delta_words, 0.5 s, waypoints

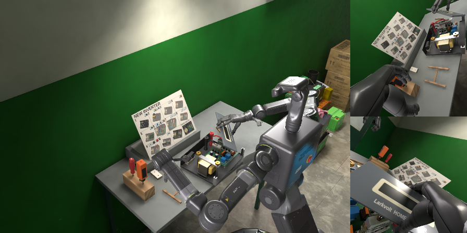R 310 1219 1582, -52 85 -6, -85 -52 -10, 96, tips 15 -1 126, 22 114 121, 3 109 125, -12 110 120, -28 113 96. L -54 1104 1099, 0 100 1, 11 1 -99, 57, tips 15 -11 124, 23 -82 125, 6 -83 125, -10 -40 66, -21 -39 60. Base. Camera 1375, 0 57 82, 100 1 0

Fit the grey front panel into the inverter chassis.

R left 74 up 48 near 56 tipaway 1 cw 24 tipleft 20 close 13t498522502i500496502m500489501r501495501l500501499 L near 1 open 1t500500500i500500500m501500499r500500500l500500500
